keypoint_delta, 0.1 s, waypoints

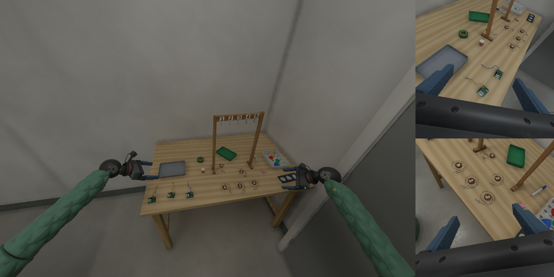R 455 660 537, -56 68 48, 34 -34 87, 98. L -313 604 550, 67 57 47, 56 2 -83, 110. Camera 1627, 0 57 82, 100 0 0

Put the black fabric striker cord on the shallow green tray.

R482507514499500499510510498 L500500500
